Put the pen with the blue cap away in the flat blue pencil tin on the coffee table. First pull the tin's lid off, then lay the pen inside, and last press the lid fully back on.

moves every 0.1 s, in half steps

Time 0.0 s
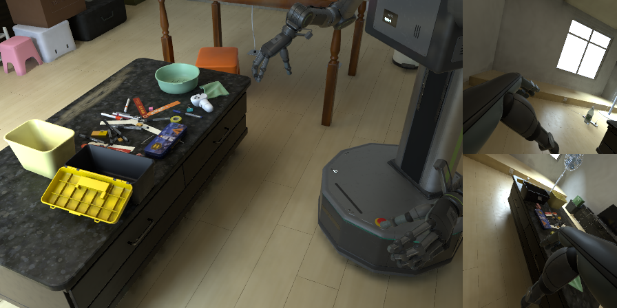C537 R534696640500600500406500465114t518487647i525624648m505625649r485625645l467623622e612663714 L586694423413549497517536592114t518513647i525376648m505376649r485375645l467377622e719673470

hold
Rm500498500 L500498500
Ri497500500m500477498r500488501l500497501
Ri495500500m500448482r500451492l502474508
R503498501i494500499m502435454r502430465l507437495
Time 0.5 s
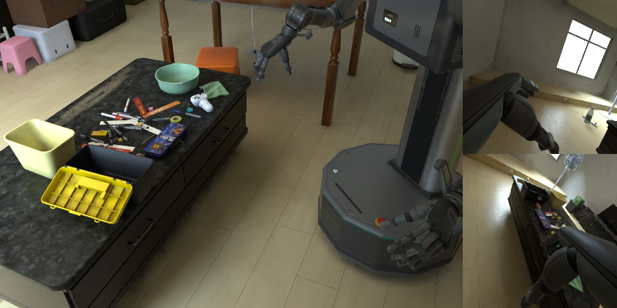C537 R534696640500600500406500465099t518487647i521623648m504585640r485592643l468607628e612663713 L586694423413549497517535592114t518513647i525376648m505376649r485375645l467377622e719673470

Rm503453449r503440437l509428462
Rm502480463r503471444l505454445
R500498500m501495485r501494469l502486455
Rm500498492l500502483
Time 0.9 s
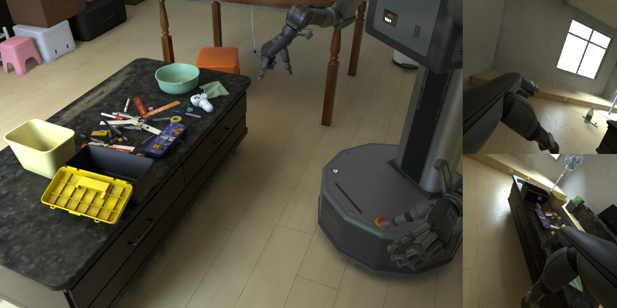C537 R534696640500600500406500465080t518487647i519619649m507552593r488547580l474546575e612663714 L586694423413549497517535592114t518513647i525376648m505376649r485375645l467377622e719673470

Rm500500494r500500498l501500498
Rm500500496l501500498 Lm500502500
Li498500500m500523498r500513501l500503501
Li495500500m500552482r500549492l502526508
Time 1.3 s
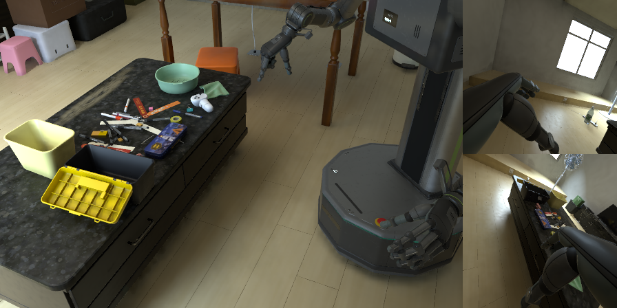C537 R534696640500600500406500465080t518487647i519619649m507552588r488547579l475546572e612663714 L586694423413549497517535592112t518513647i524376648m505390648r485383645l467380624e719673470

Rl500500498 Li494500499m502565454r502570465l507563495
Li495500499m503547449r503560437l509572462
Lm502520463r503528444l505546445
Lm501505485r501506469l502514455
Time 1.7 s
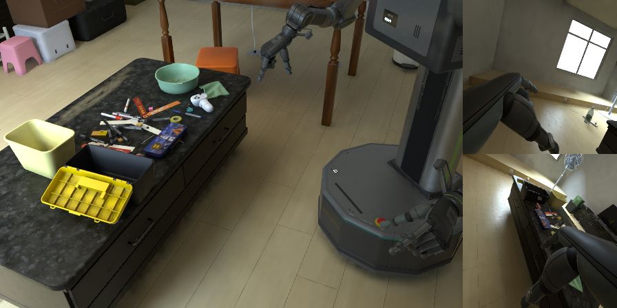C537 R534696640500600500406500465080t518487647i519619649m507552588r488547579l474546571e612663714 L586694423413549497517535592083t518513647i518376647m507448595r488452583l474455583e719673470

Lm500502492l500498483
Lm500500494r500500498l501500498
Ll501500498
hold
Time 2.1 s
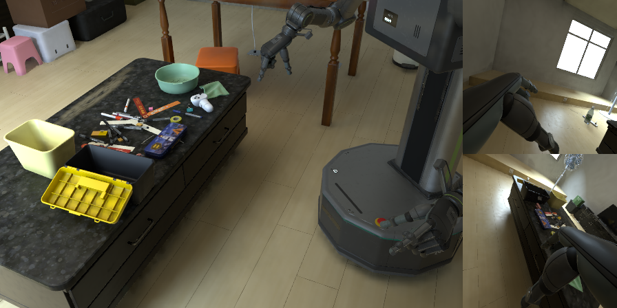C537 R534696640500600500406500465080t518487647i519619649m507552588r488547579l474546571e612663714 L586694423413549497517535592083t518513647i518376647m507448588r488452579l475454574e719673470

hold
Ll500500498
R503502501 L503502501
R503514501e502514499 L503514501e501514502
R501532502e502532499 L503532501e501532502
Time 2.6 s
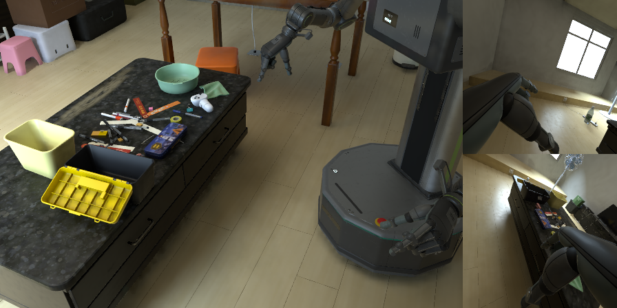C537 R534697640500600500406500465080t518487647i519619649m507552588r488547579l474546571e612664713 L586695423413549497517535592083t518513647i518376647m507448588r488452579l474454571e719674470

R500550500e503552496 L500550500e499550503
R500564500e509564491 L500564500e497560506
R500562500e506562495 L500562500e498560505
R502560499e505560497 L502560499e499558503
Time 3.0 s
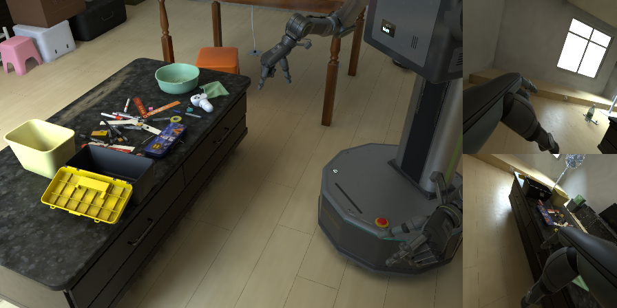C537 R534706640500600500406500465080t518487647i519619649m507552588r488547579l474546571e613673712 L586704423413549497517535592083t518513647i518376647m507448588r488452579l474454571e719682471

R502554499e500556500 L502554499e500556500
R502552499e498554501 L502552499e502554499
R500542500e490546507 L501544502e503550494
R500526500e489530510 L501528502e503536494
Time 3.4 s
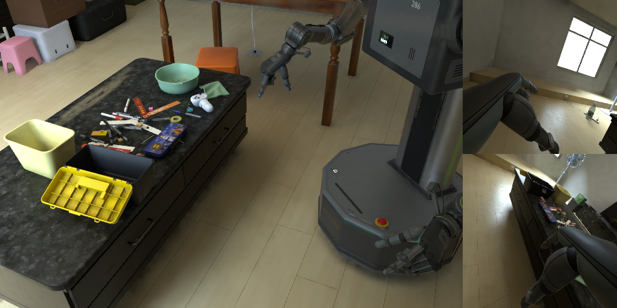C537 R534715640500600500406500465080t518487647i519619649m507552588r488547579l474546571e613681713 L586713423413549497517535592083t518513647i518376647m507448588r488452579l474454571e719691470

hold
hold
hold
hold
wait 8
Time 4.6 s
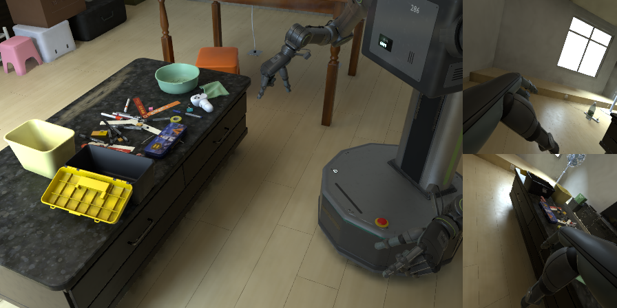C537 R534716640500600500406500465080t518487647i519619649m507552588r488547579l474546571e612683714 L586714423413549497517535592083t518513647i518376647m507448588r488452579l474454571e719693470

R480498497494504501500t500503501i499502499
R456498494489510501500
R427498491480516501500
R408498487476520501500i500505499
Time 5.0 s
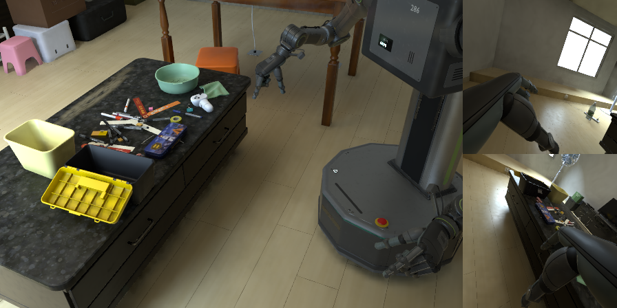C537 R527716639500600493404498471076t518490648i518616650m507552588r488547579l474546571e608683713 L586714423413549497517535592083t518513647i518376647m507448588r488452579l474454571e719693470

R391496485470522502500
R380496482467524501500
R373494481465526502500
R370496480465528502500
